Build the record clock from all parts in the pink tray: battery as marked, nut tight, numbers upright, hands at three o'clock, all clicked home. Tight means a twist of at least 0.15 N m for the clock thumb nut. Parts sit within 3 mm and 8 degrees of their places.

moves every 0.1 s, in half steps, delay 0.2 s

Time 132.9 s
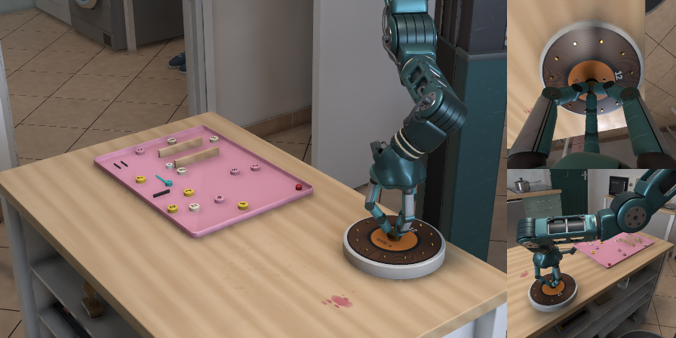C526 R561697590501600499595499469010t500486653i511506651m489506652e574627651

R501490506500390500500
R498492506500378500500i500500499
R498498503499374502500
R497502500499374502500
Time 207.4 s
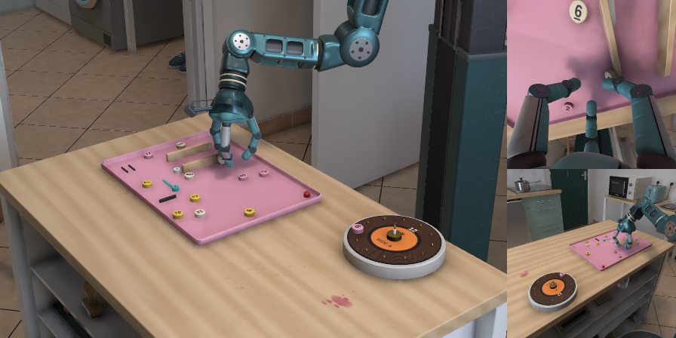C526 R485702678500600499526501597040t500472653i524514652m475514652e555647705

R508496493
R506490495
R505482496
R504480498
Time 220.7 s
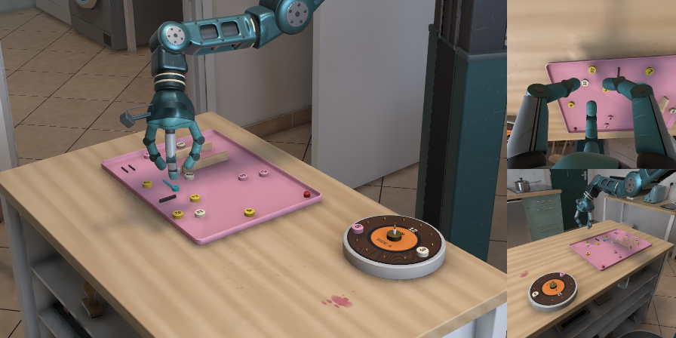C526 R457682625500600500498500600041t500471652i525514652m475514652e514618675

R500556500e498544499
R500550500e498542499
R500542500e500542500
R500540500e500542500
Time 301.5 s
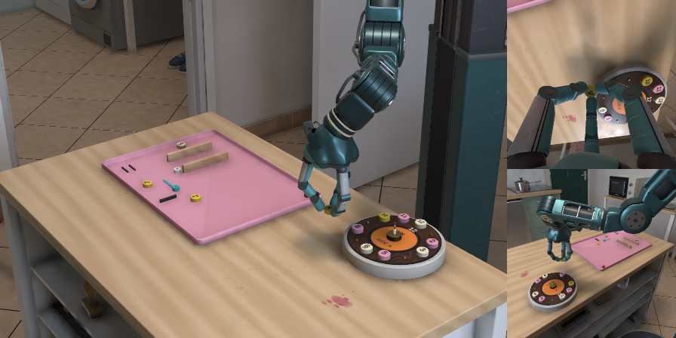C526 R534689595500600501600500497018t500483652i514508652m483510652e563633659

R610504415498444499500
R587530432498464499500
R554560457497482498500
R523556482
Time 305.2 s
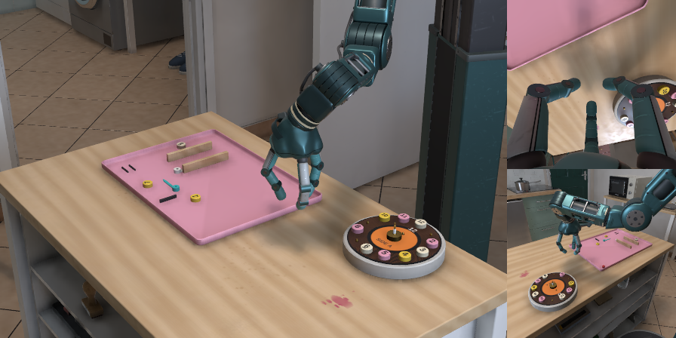C526 R514689608501600499594499466042t500471652i525515652m475515652e554635664

R392500577502556501500
R392500577502554501500
R390500578500554500500
R393500575500554500500
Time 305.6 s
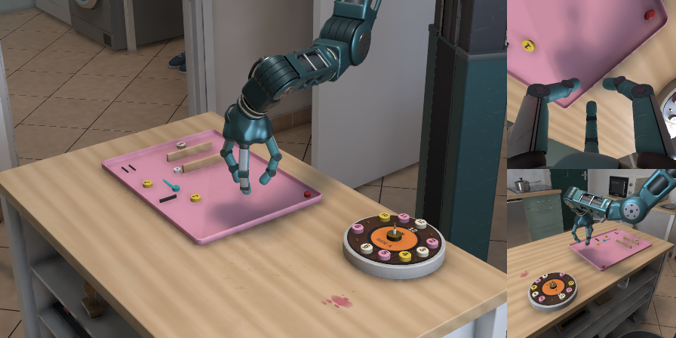C526 R489689626500600500570500428042t500471652i525515652m475515652e538631667

R411510564502546501500
R433516547502534501500
R464514526502518501500
hold
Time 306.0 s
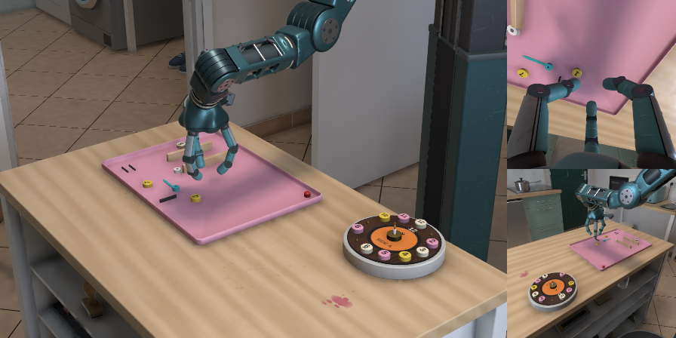C526 R470690639501600500544499410042t500471652i525515652m475515652e526624667

hold
R503500500
R502500501500500500500
hold
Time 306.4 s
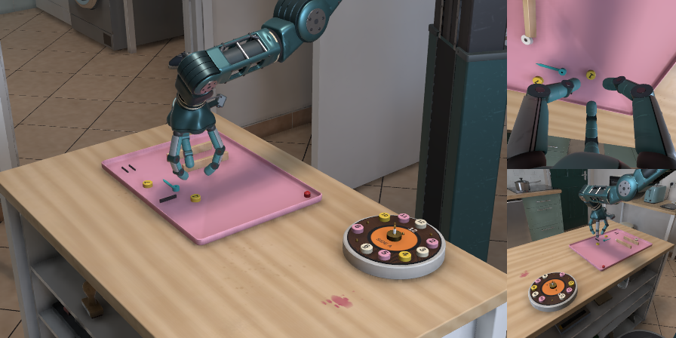C526 R465691642500600500536500407042t500471652i525515652m475515652e521620667

R500506500
R500518500e500518500
R500534500e500536500
R500544500e500548500
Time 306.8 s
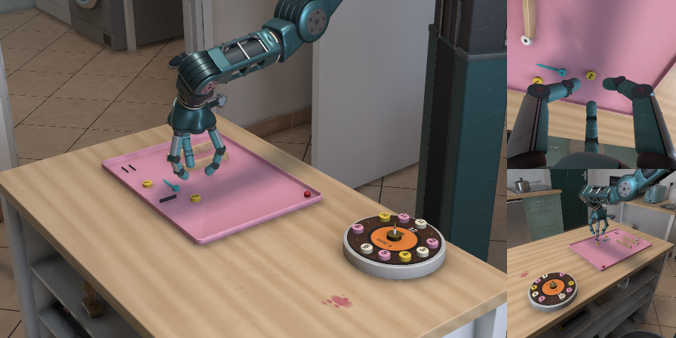C526 R466692642500600500536500407042t500471652i525515652m475515652e521621667

R498542499e500546500
R498530499e500534500
hold
hold
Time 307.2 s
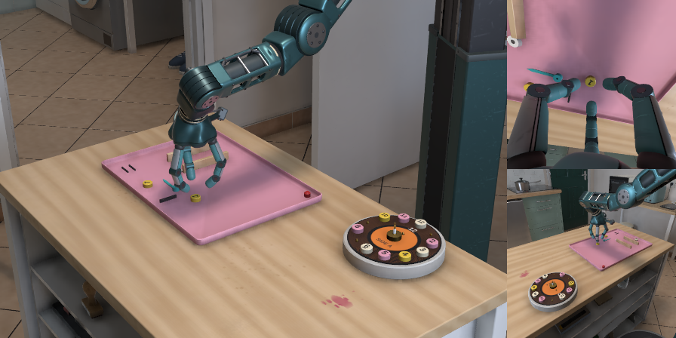C526 R465701642500600500536500407042t500471652i525515652m475515652e522630667

R502500501
hold
hold
R499512502t500503500i497498500m503498500
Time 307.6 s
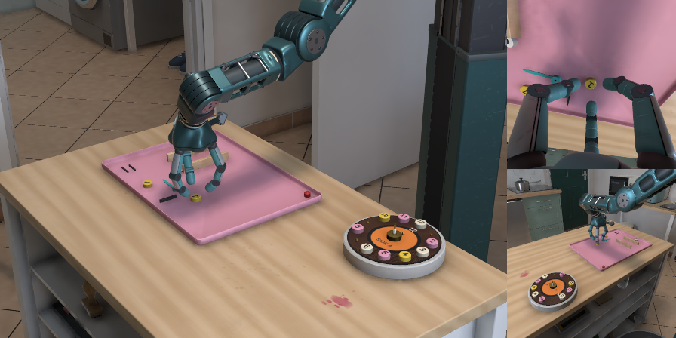C526 R465701642500600500536500407042t500471652i525515652m475515652e522630667

R498522503t500504500m504498500
R499524502t500504500i496498500m504498500
R500520500t500504500i496498500m504498500
R500518500t500504500i496498500m504498500
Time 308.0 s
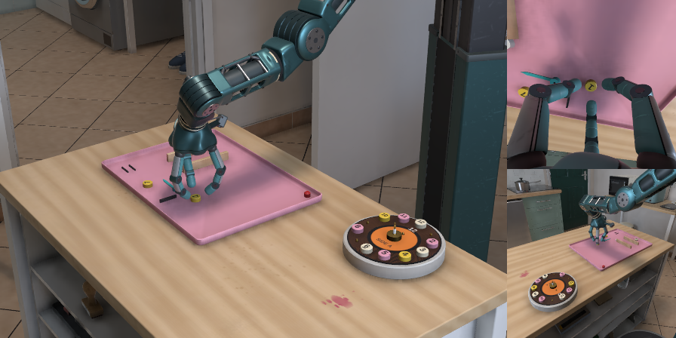C526 R465704643500600500536500407036t500474652i523513652m477513652e521629666

R500516500t500504500i496498500m504498500
R500514500t500504500i496498500m504498500
R502516501t500504500i497498500m504498500
Rt500504501i497498501
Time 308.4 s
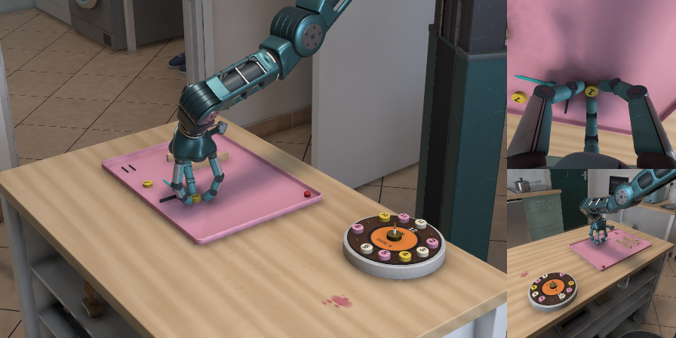C526 R465707643500600500536500407027t500479652i519511652m481511652e519627665

Rt500504501i497498501m503498501
Rt500499500i501501500m503498500
Rt500502499i498499499m502499499
Rt500503498i496498498m503498498
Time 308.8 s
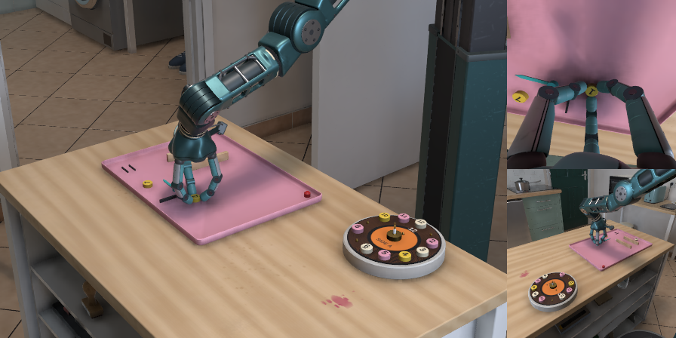C526 R465707643499600500536501407020t500482653i516509652m484509652e518625664

hold
hold
R504504501
R504494501498500499500
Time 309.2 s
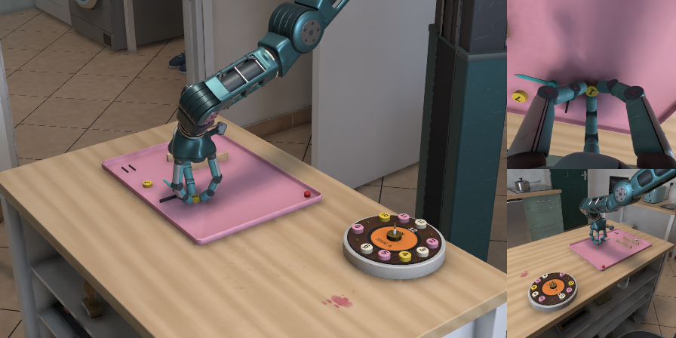C526 R465707643499600500536500407019t500483652i516509652m485508652e518625664

R502484501494502508500
R502476501490500517500
R506472505486502522500
R506462505478522526500
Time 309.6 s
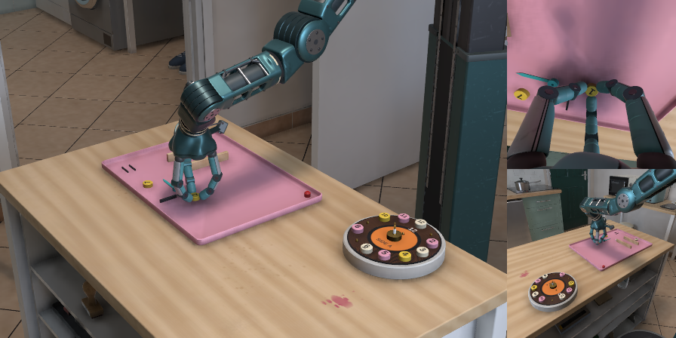C526 R465705642496600498535499406019t500483652i516509652m485509652e522630667

R505454504470546527500
R506450499461564526500
R510450497452572524500
R518452496445572521500
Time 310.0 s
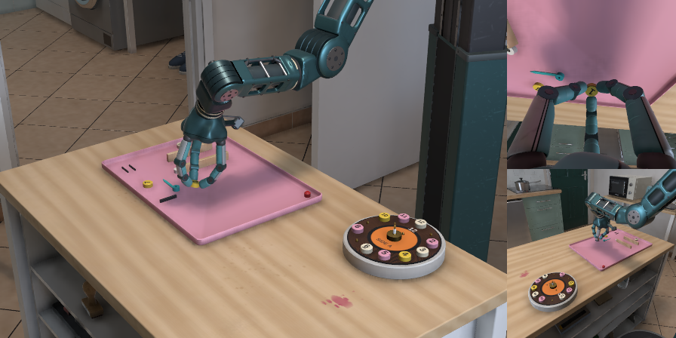C526 R466697643476596484517488402019t500483652i516509652m485509652e532642676

R528456493437568518500
R538466488433566510500
R546476484428564499500
R553486479429562485500
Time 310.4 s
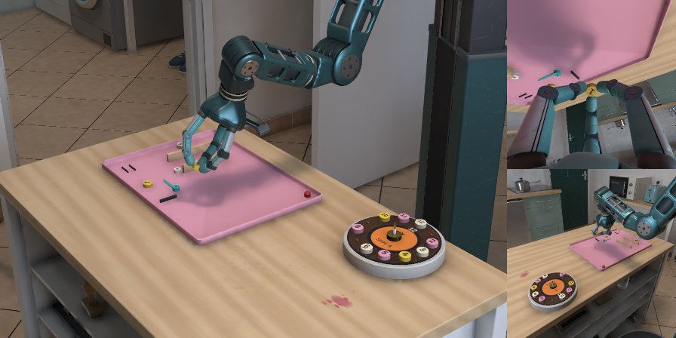C526 R469687641450580467474450418019t500483652i516509652m485509652e541650684

R555494476433560470500
R560498472440558456500
R563500472446558445500
R568502468456558438500
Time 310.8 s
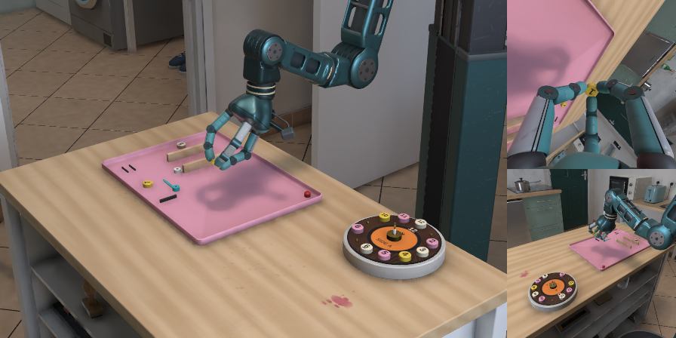C526 R482684635443569455434429475019t500483652i516509652m485509652e553656694

R569504467468558432500
R572506463483558428500
R573508462497560426500
R578510458513562428500
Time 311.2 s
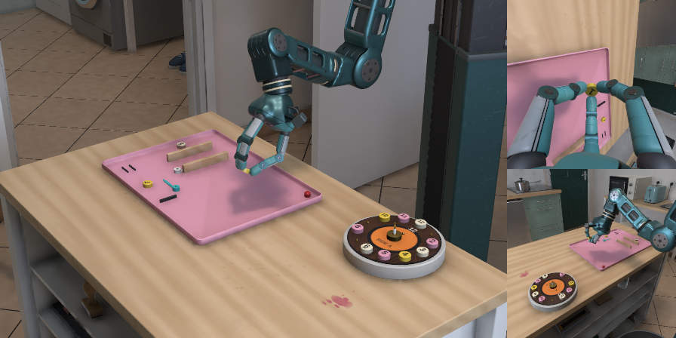C526 R495685630456579457410459517019t500483652i516509652m485509652e554656695

R585510456524562433500
R596512451537562443500
R605512448543560452500
R617508445530550470500
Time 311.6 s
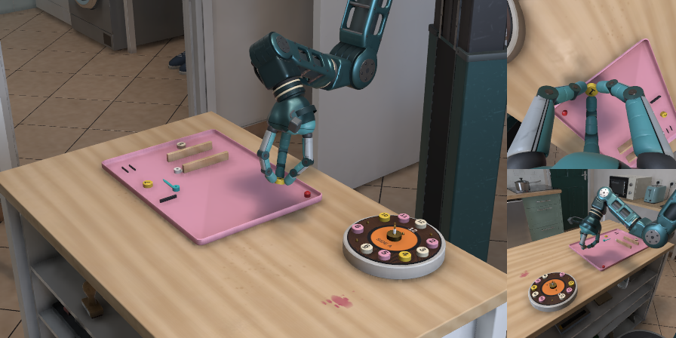C526 R515688621488598485419499559019t500483652i516509652m485509652e550653685

R625504445512540487500
R628500448502528497500
R628498448498518499500
R628500448497504500500
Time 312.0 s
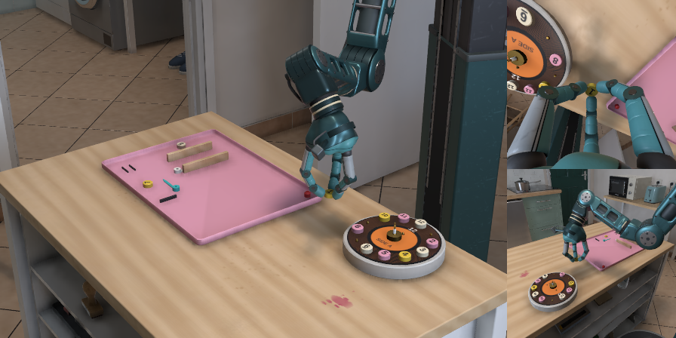C526 R536689611500600501438499579019t500483652i516509652m485509652e554652679

R627500445497494500500
R624500442498486499500
R622506446500480497500
R592534459500482500500
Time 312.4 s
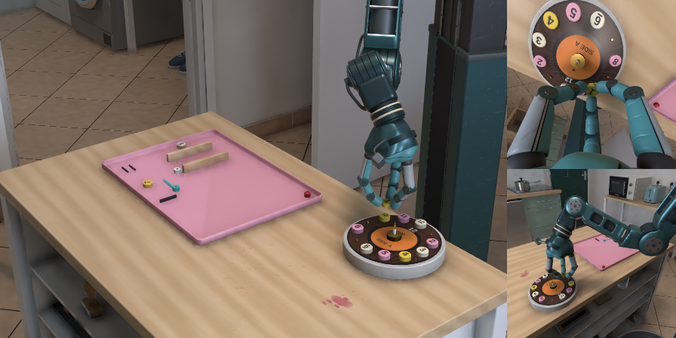C526 R563689600499600500440500580019t500483652i516509652m485509652e564652676

R555562476500488500500
R520554493
R504522498
hold
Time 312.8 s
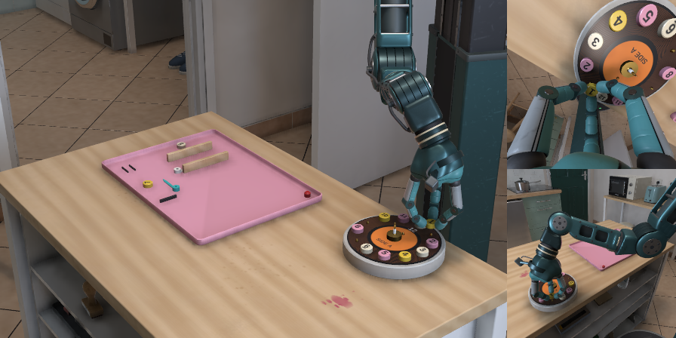C526 R580698592499600501432499573019t500483652i516509652m485509652e570650670

R499500502
Rt500502500i496497498
R497504500
R496506499500502500500
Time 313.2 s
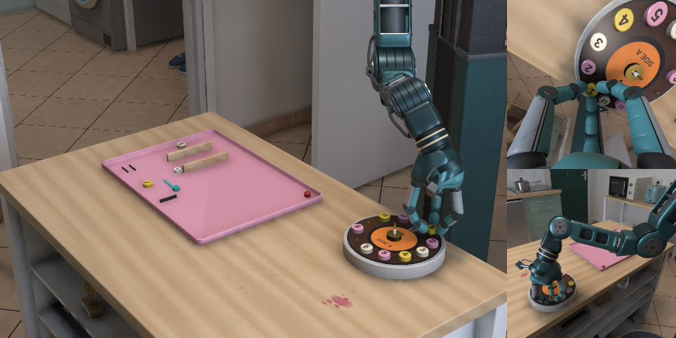C526 R580698592500600500432500573019t500483652i515509652m485509652e570650670

R497510500
R499512502t500503499i497497499
hold
R500504500i497497498m502498499
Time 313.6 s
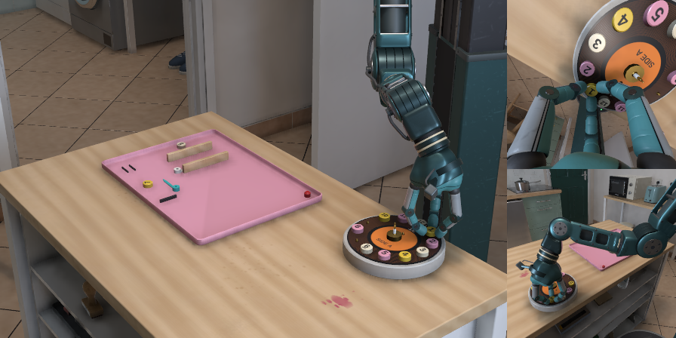C526 R579700592500600501432500574019t500482653i515509652m485509652e570650671

Ri497497498
hold
Rt500502499i498497499m502499499
R500500500t500501500i499499500m501499500
Rt500499500i501500500m499500500
R500498500i501501500
R500496500t500498500i502501500m498501500
R500488500t500497500i502501500m498501500
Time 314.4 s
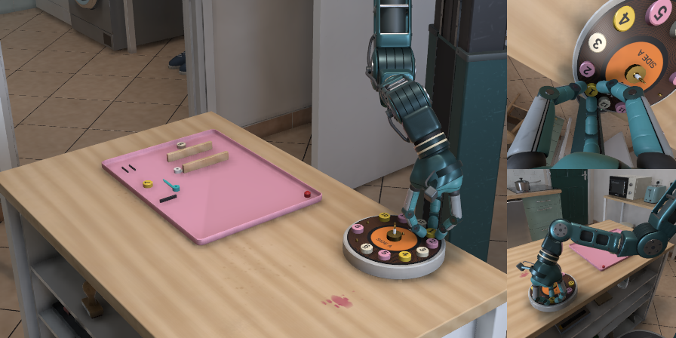C526 R579700592500600500432500574020t500482653i516509652m485509652e570650671

R496478502t500494500i504503500m495503500
R481472516500504500500t500489500i509505500m491505500
R462472534500510500500
R435482561500516500500
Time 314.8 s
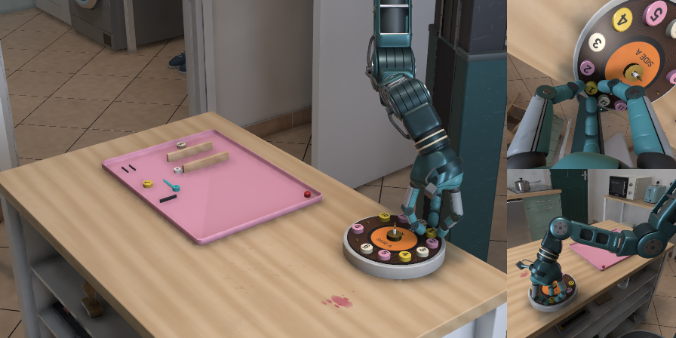C526 R579697593500600500432500574029t500477653i519511652m481511652e569651671

R411492584500522500500
R397500596500526500500
R397500596500528500500
R397500596502530501500
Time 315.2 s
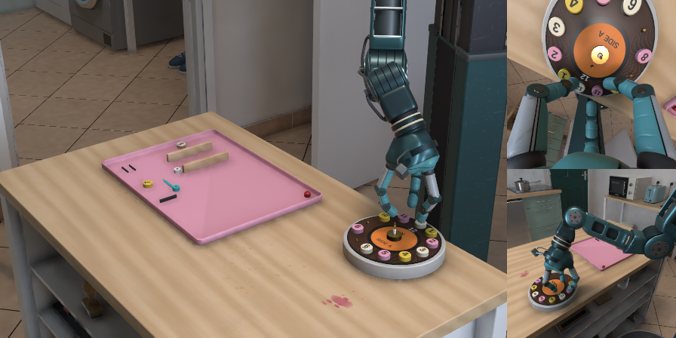C526 R564694606500600500442500582044t500469653i526515652m475515652e566656685

R397500596502530501500m499500500
R396502595502528501500
R396502595502528501500
R396502595502528501500
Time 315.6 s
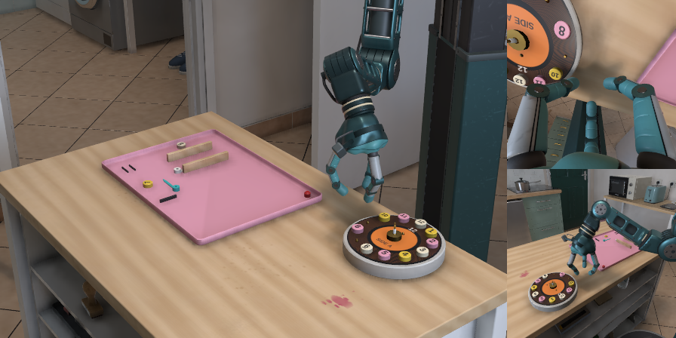C526 R543694626500600499460501592044t500469653i526515652m474515652e566658698

R395500596502528501500
R395500596502524501500
R396500595502520501500
R394502593502516501500
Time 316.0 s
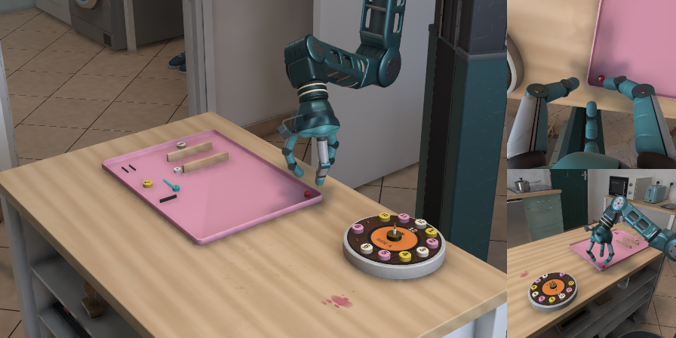C526 R522694645501600499479501598045t500469653i526515652m474515652e565659703

R393502595502512501500
R393500595
R393500595
R393500595502492501500
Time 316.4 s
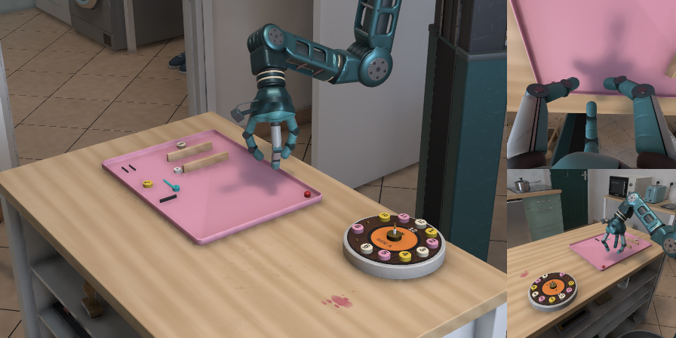C526 R504694662501600499489501599045t500469653i526515652m474515652e560658703

R395500596502486504500
R397496596502478521500
R400492595500470540500
R403488595504462548500
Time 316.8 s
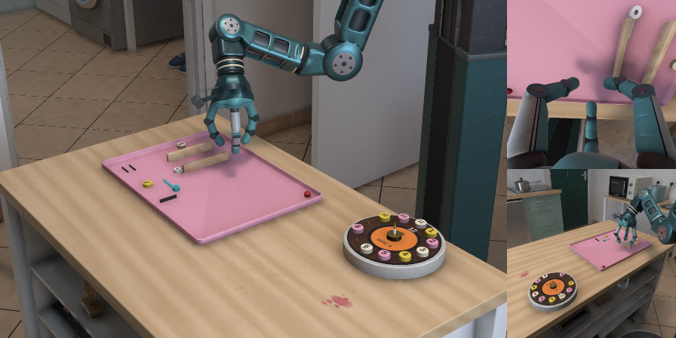C526 R480694684499600499483501599045t500469653i526515652m474515652e540653707

R407492593511458545500
R421514574513460519500
R440540551513466489500
R463542527510478470500
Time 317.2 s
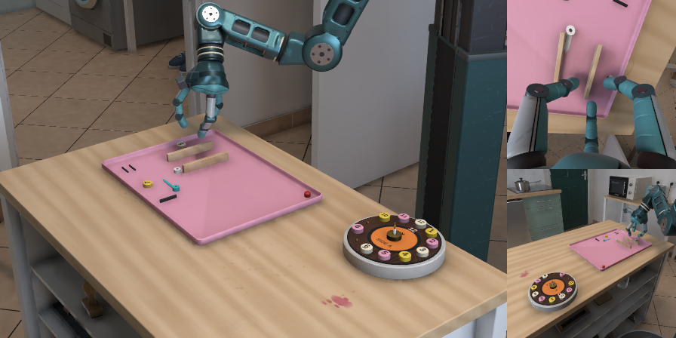C526 R462692701472596498462491592045t500469653i526515652m474515652e535651712

R483530510504490464500
R496520499501498461500
R501514498500500470500
R501506498501500486500
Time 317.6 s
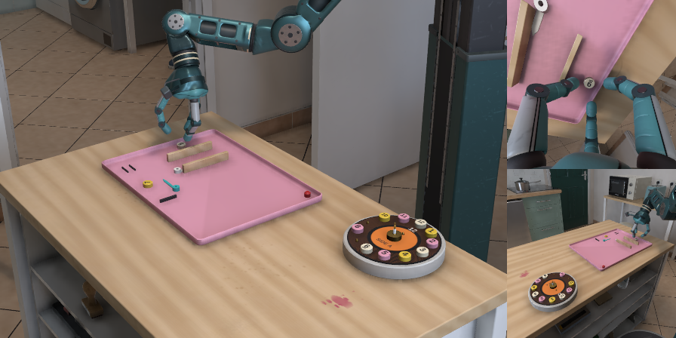C526 R453700708490599500445495584045t500469653i526515652m474515652e513635715

hold
hold
hold
hold
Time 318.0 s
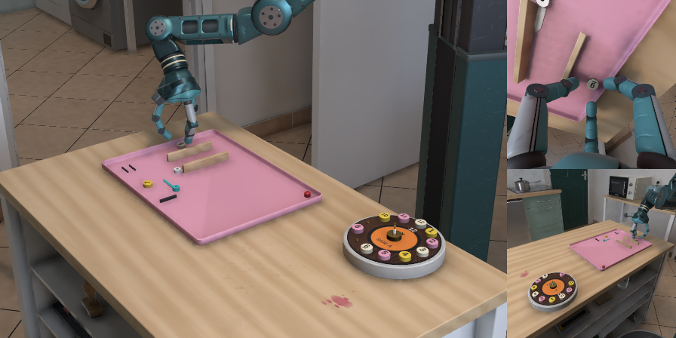C526 R453702708500600500445500584045t500469653i526515652m474515652e508631715

R500510500500494500500t500504499i498499500m502499500
R498520499500488500500t500506499i496498500m504498500
R500524497500488500500t500505500
R500522497t500504500i496498500m504498500
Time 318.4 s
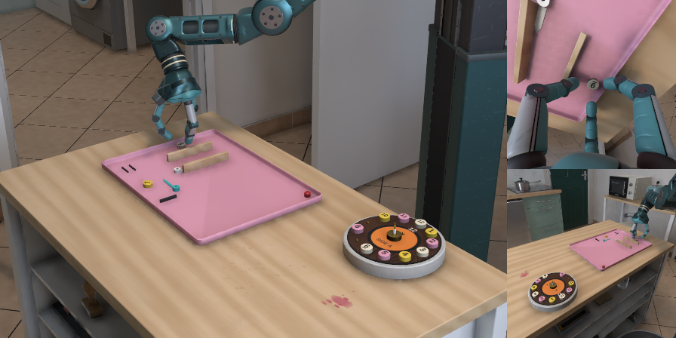C526 R454702708500600500444500583044t500470653i526515652m474515652e508631715

R500518500t500504500i496498500m504498500
R500516500t500505500i496498500m504498500
R500514500t500504500i496498500m504498500
R500514500t500504500i496498500m504498500
